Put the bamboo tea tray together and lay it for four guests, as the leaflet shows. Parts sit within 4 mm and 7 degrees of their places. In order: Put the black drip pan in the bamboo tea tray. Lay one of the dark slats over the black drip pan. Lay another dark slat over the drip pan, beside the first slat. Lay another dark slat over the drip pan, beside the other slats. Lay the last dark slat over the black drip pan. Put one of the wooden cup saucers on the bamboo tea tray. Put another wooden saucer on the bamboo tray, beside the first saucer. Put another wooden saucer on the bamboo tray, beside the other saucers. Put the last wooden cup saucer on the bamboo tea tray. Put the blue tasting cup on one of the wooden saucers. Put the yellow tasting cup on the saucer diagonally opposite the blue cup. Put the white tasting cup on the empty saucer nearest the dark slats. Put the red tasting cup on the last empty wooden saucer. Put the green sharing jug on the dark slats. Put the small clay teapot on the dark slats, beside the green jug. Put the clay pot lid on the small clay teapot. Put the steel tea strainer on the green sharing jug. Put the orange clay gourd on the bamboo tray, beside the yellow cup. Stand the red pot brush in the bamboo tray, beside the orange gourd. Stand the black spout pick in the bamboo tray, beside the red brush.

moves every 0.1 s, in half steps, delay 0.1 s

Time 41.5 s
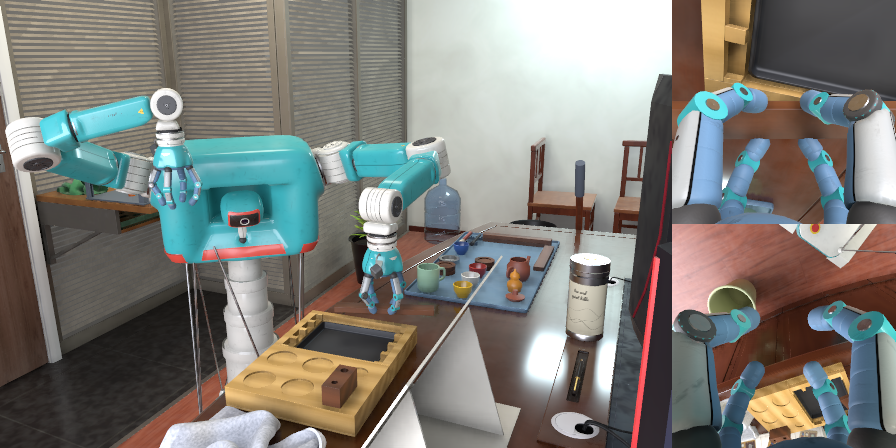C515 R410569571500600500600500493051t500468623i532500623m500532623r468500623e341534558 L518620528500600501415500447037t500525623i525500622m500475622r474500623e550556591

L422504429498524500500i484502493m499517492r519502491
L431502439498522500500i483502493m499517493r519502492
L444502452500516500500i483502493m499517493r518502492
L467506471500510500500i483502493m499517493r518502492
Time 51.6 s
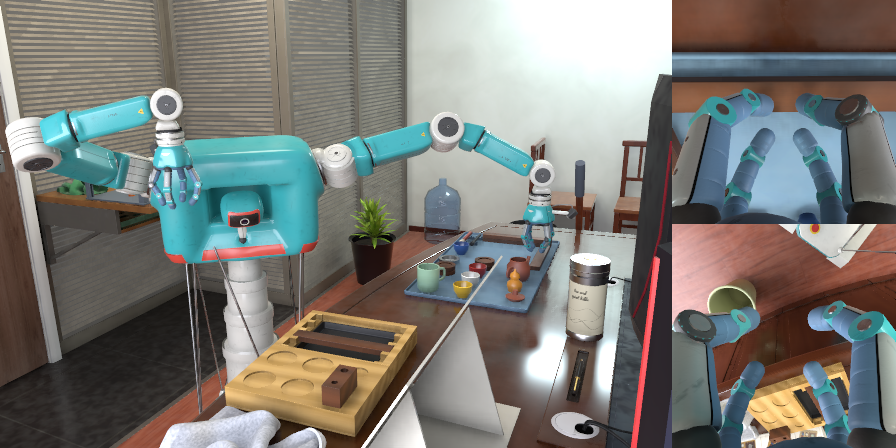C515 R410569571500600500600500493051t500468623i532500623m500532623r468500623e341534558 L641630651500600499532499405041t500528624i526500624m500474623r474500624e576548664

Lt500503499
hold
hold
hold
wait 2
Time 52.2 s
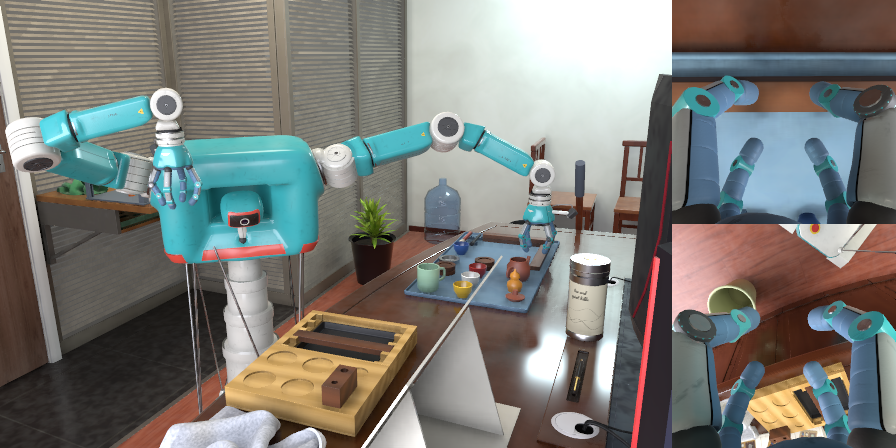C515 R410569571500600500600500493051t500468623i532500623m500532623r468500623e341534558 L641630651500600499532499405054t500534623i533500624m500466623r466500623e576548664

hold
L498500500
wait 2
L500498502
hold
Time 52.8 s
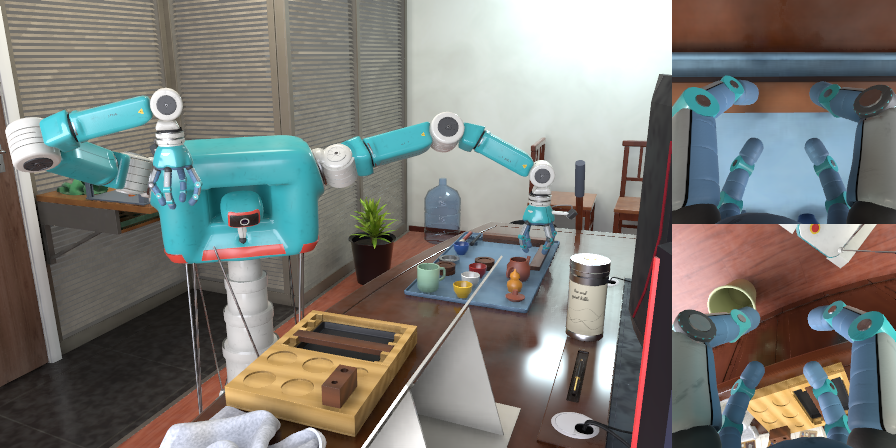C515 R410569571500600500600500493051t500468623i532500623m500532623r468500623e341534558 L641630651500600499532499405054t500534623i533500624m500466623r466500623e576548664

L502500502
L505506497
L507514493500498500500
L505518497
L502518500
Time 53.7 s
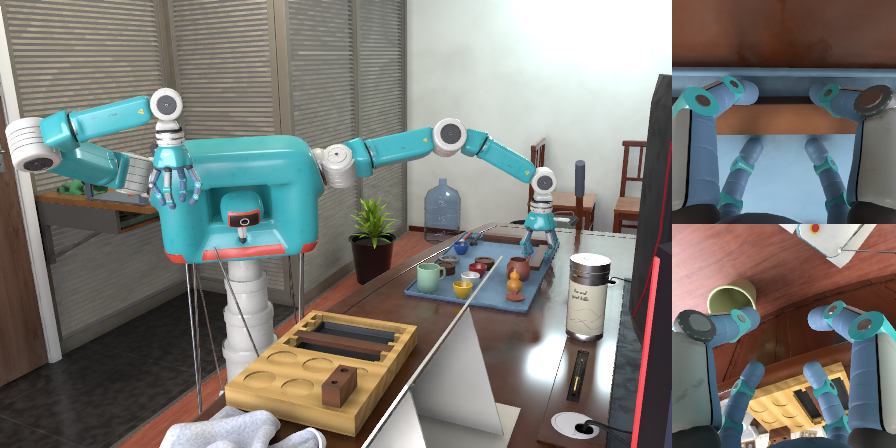C515 R410569571500600500600500493051t500468623i532500623m500532623r468500623e341534558 L642635650500600499532499405054t500534623i533500624m500466623r466500623e578551661

Lt500489501i487500500m500513500r512500500
Lt500488500r513500500
Lt500490499
Lt500495497i492500496m500508496r507500496
Lt500491495i485500492m500515492r515500492
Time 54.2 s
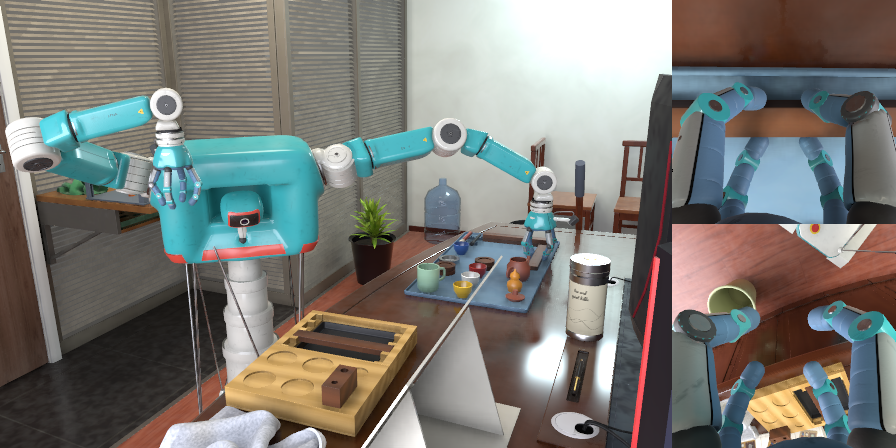C515 R410569571500600500600500493051t500468623i532500623m500532623r468500623e341534558 L642634650500600499533499405040t500526624i526500625m500473625r473500625e578551661

Lt500487493i480500489m500521489r520500489
Li481500491m500519491r519500491
Lr518500493
Lr517500493
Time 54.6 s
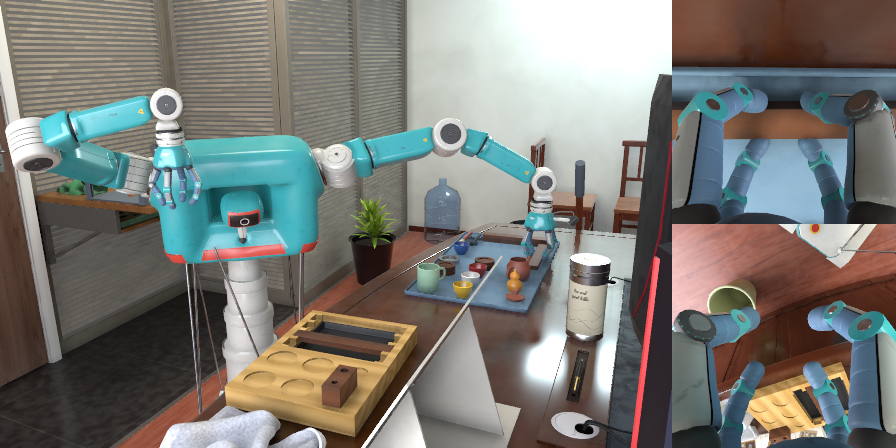C515 R410569571500600500600500493051t500468623i532500623m500532623r468500623e341534558 L642635650500600499532499405038t500525623i525500623m500475623r475500622e578551661

hold
L500494500
L498484502
L495468505
L495440503
L491420496502502500500
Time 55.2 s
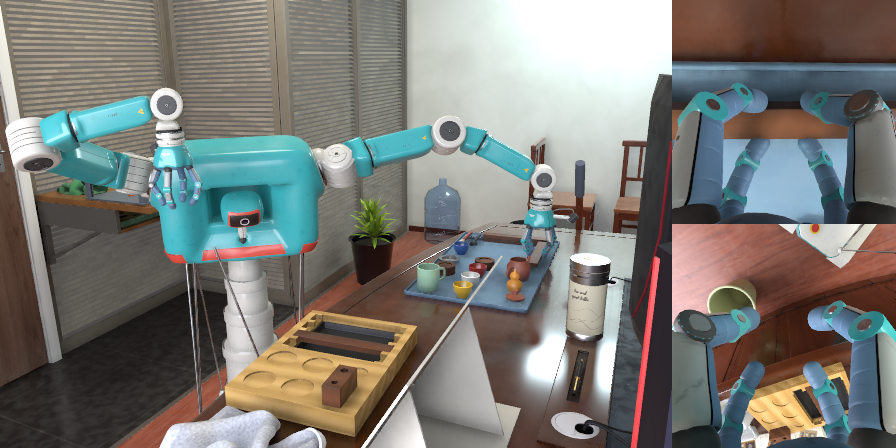C515 R410569571500600500600500493051t500468623i532500623m500532623r468500623e341534558 L642630651500600499532499405038t500525623i525500623m500475623r475500622e576547664

L470430476502508500500
L448452453500516500500e478468549
L431474435500522500500
L423488427500526500500
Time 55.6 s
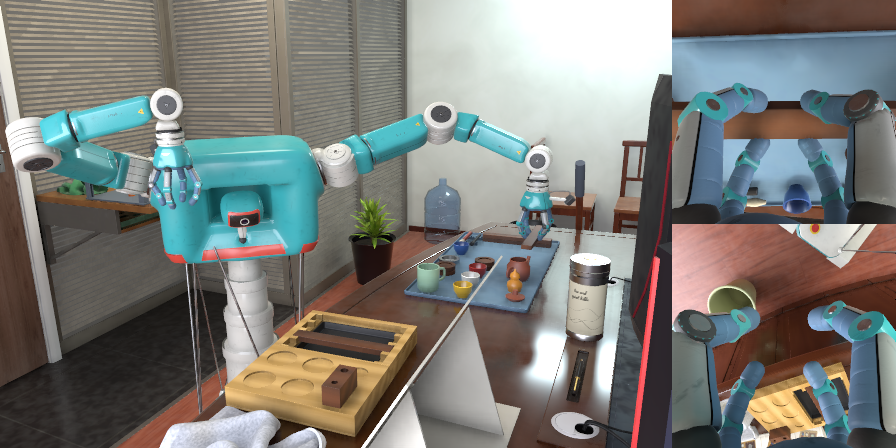C515 R410569571500600500600500493051t500468623i532500623m500532623r468500623e341534558 L636618645500600500526500404038t500525623i525500623m500475623r475500622e573541672

L421494425500526500500
L421496425500524502500
L421496425500524502500
L421496425500526500500
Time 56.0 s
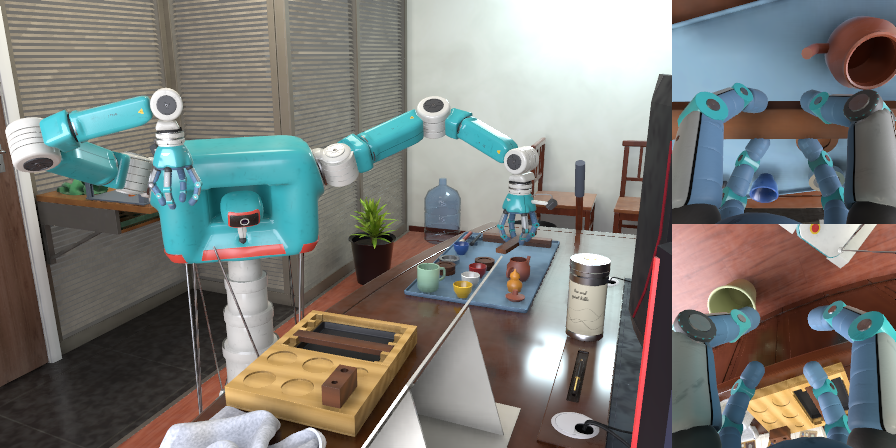C515 R410569571500600500600500493051t500468623i532500623m500532623r468500623e341534558 L616616627500600500505500400038t500525623i525500623m500475623r475500622e570538676

L419496425498526500500
L421496425498526502500
L421494425500526502500
L421494425500524500500
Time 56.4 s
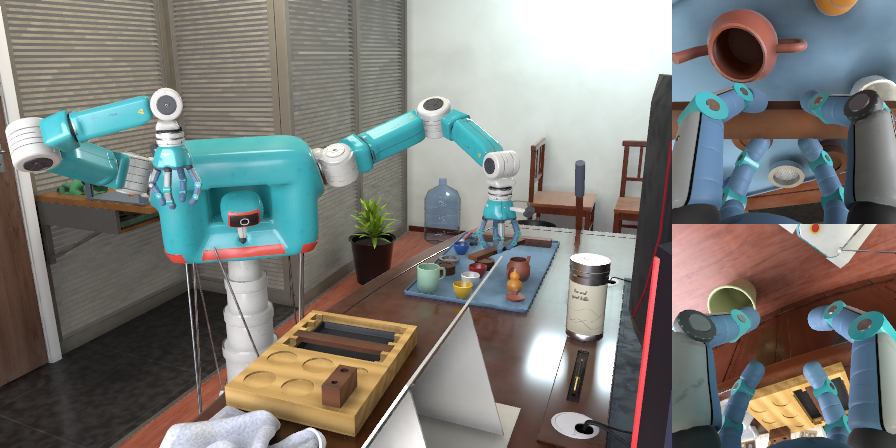C515 R410569571500600500600500493051t500468623i532500623m500532623r468500623e341534558 L599616610500600500485500401038t500525623i525500623m500475623r475500622e572539671

L419496425500524500500
L421498425500526502500
L421500427500526502500
L421502427500524500500
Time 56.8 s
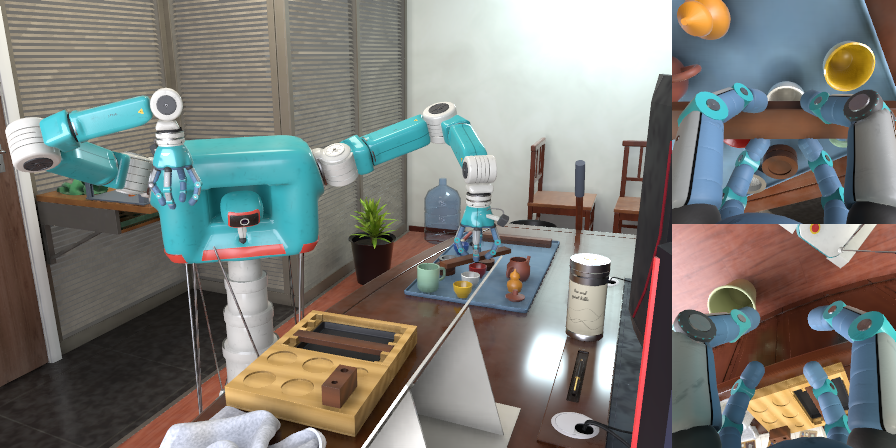C515 R410569571500600500600500493051t500468623i532500623m500532623r468500623e341534558 L581616593500600500466500406038t500525623i525500623m500475623r475500622e575543660

L419502425500524500500e511520427
L421504425500526500500e506518422
L421502425498526500500
L419504427500526500500
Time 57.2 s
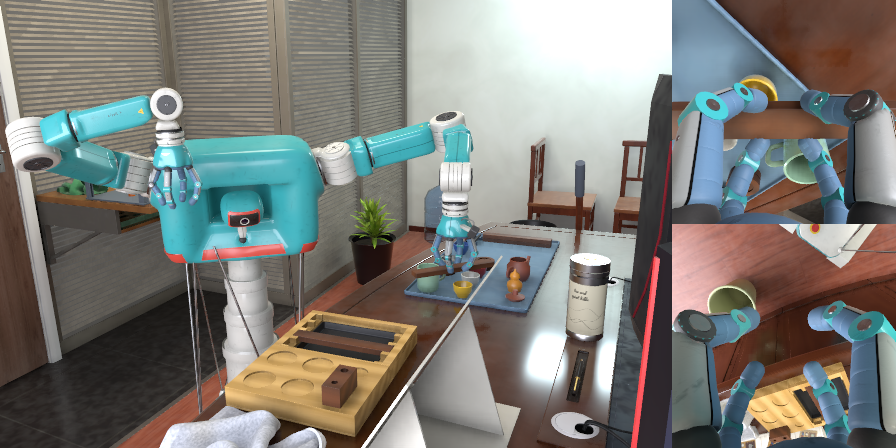C515 R410569571500600500600500493051t500468623i532500623m500532623r468500623e341535558 L564617577500600500449500414037t500525623i525500623m500475623r475500622e577547643

L419502425500526500500
L421504425500524502500
L421504425498524502500
L421502427498526500500
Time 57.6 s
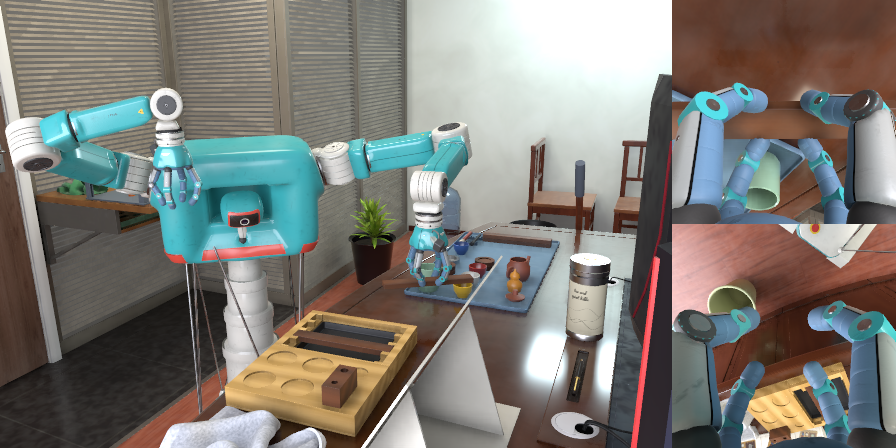C515 R410569571500600500600500493051t500468623i532500623m500532623r468500623e341534558 L546619560499600500433500425037t500525623i525500623m500475623r475500622e573553623

L419502427500526500500e457516408
L419502427500526500500e449512410
L421504427498526500500e444512415
L421504427498524500500
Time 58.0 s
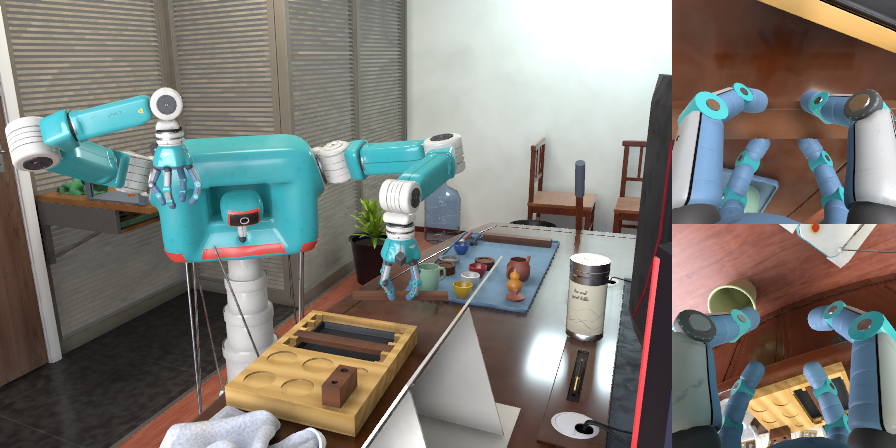C515 R410569571500600500600500493051t500468623i532500623m500532623r468500623e341535558 L529620543500600500420500440037t500525623i525500623m500475623r475500622e562556603

L421500427498524500500
L420502429500526500500
L429502435500524500500
L443504448498518500500
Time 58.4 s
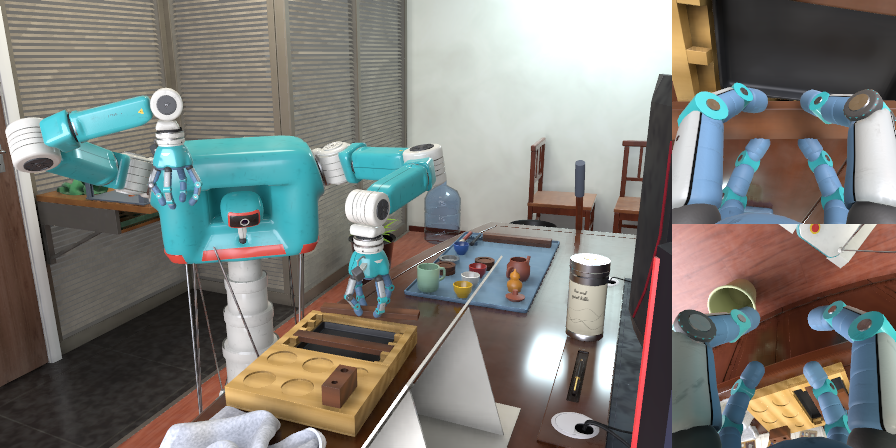C515 R410569571500600500600500493051t500468623i532500623m500532623r468500623e341535558 L512621527500600501410500456037t500525623i525500623m500475623r475500622e545560587

L466506469498510500500
L486510489
hold
L500500502
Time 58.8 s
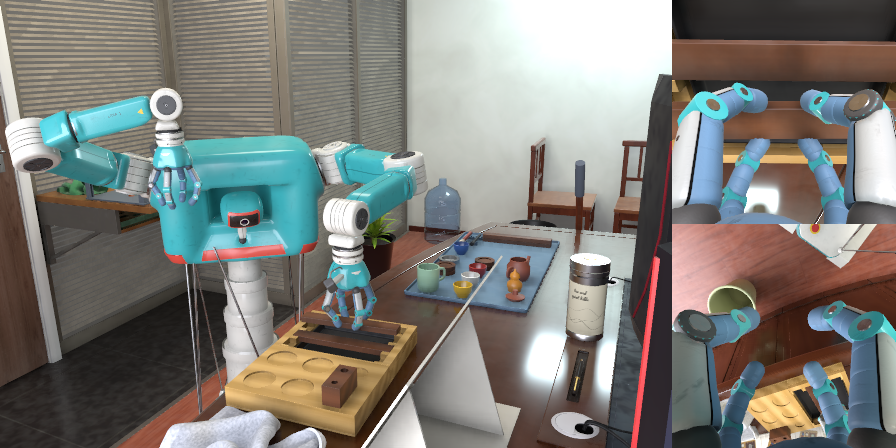C515 R410569571500600500600500493051t500468623i532500623m500532623r468500623e341535558 L505624521500600500407500462037t500525623i525500623m500475623r475500622e540562583

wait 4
L502496502
hold
L500496502
hold
hold
L500498502500502500500
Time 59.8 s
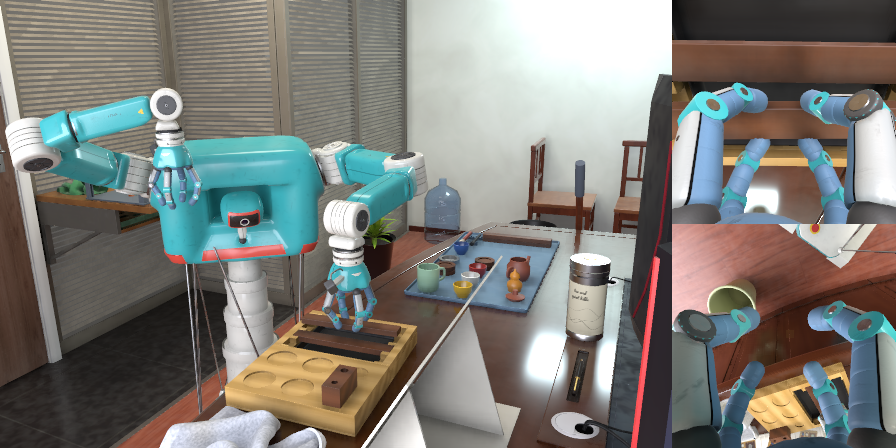C515 R410569571500600500600500493051t500468623i532500623m500532623r468500623e341535558 L505623521500600500407500462037t500525623i525500623m500475623r475500622e540562584

L499502504
L499508504502502500500
L499508504
L499508506
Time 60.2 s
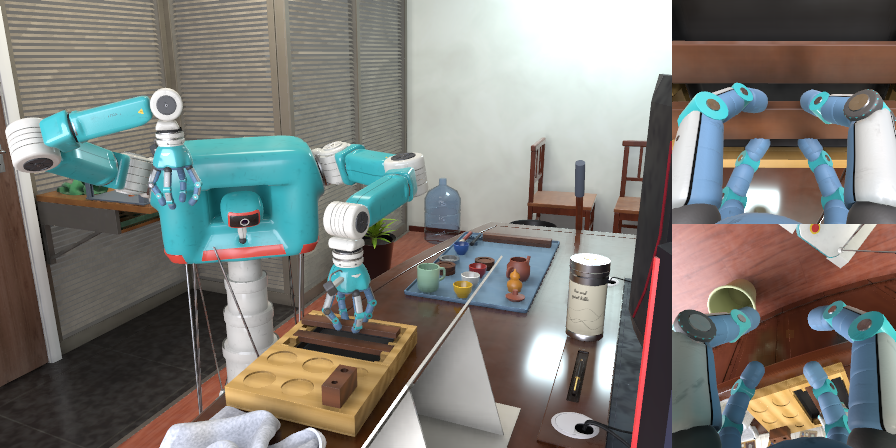C515 R410569571500600500600500493051t500468623i532500623m500532623r468500623e341535558 L505625521500600501407500463037t500525623i525500623m500475623r475500622e540562583

L499508504500502502500
L500508502
L500508502500500500500
L500504502
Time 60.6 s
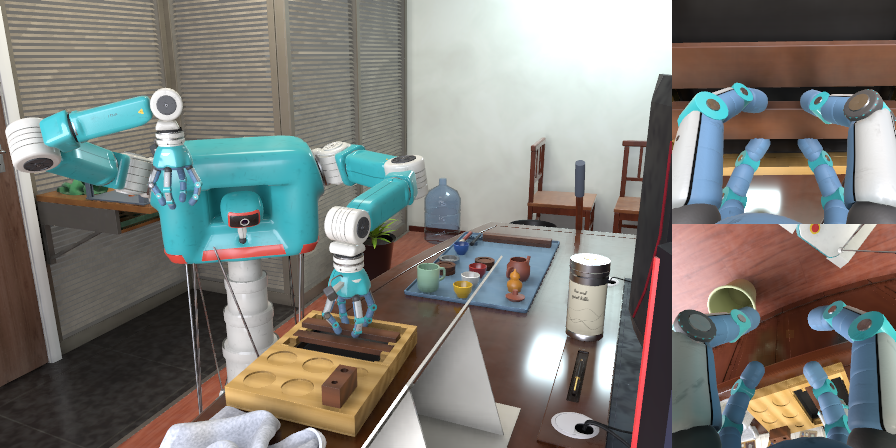C515 R410569571500600500600500493051t500468623i532500623m500532623r468500623e341535558 L505627522499600501407499464038t500525623i525500623m500475623r475500622e540564584

Lt500491496i485500494m500515494r514500494
Lt500496499i494500498m500506498r506500498
Lt500501500i501500500m500499500r499500500
Lt500502500i502500500m500498500r498500500
Lt500503500i503500500m500497500r497500500
Lt500504500i504500500m500497500r496500500
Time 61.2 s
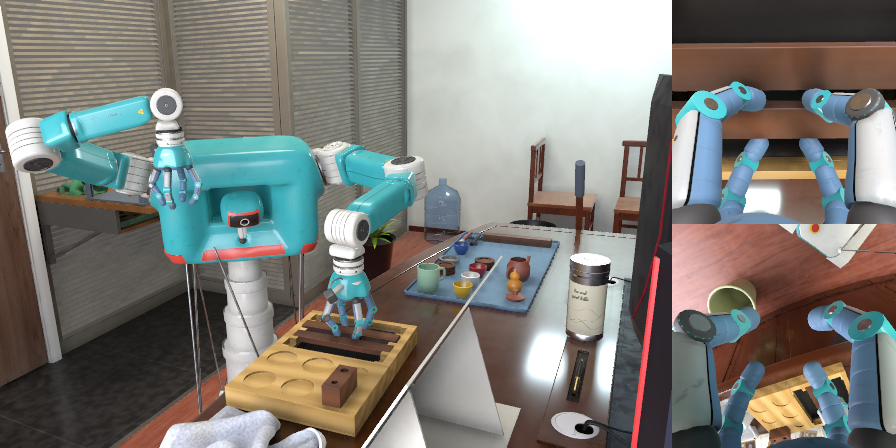C515 R410569571500600500600500493051t500468623i532500623m500532623r468500623e341535558 L505628522499600501407500464043t500528623i528500623m500472623r472500623e540564584

Lt500506500i506500500m500495500r494500500
Lt500504500r495500500
Lt500504500i506500500r497500500
Lt500504500i506500500
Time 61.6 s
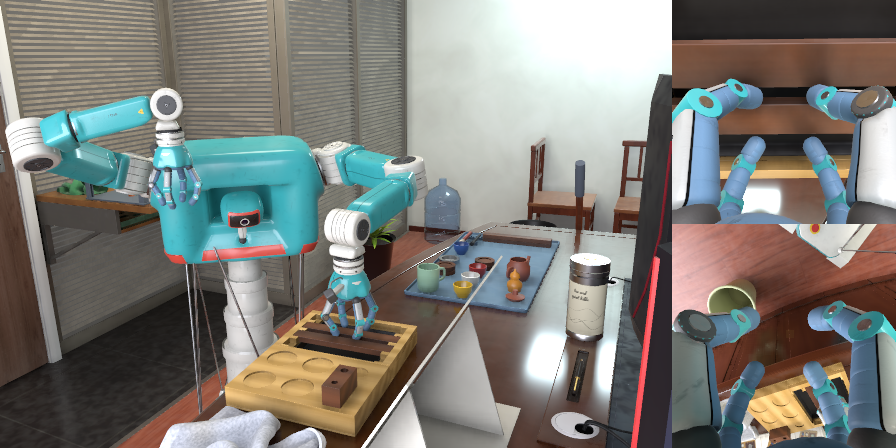C515 R410569571500600500600500493051t500468623i532500623m500532623r468500623e341535558 L505628522499600501407500464051t500532622i531500622m500467623r467500623e540564584

Lt500504501i506500501m500499500
Lt500504501i506500501
L500498502i506500501
Lt500504501i506500501
hold
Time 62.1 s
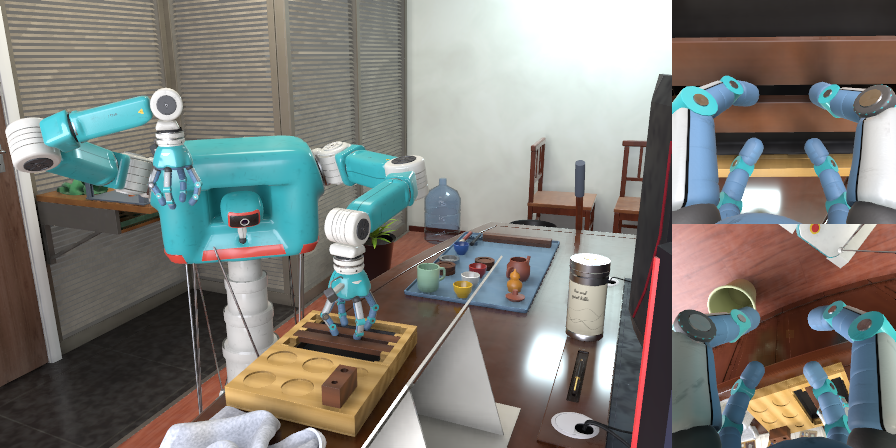C515 R410569571500600500600500493051t500468623i532500623m500532623r468500623e341535558 L505628522499600501407500464054t500534623i534500622m500467623r467500623e540564584

Li505500501
Lt500503501
Li505500502
L498496500
L500486500t500503501
L506476501500496500500
L526470513500486500500t500501500i501500500
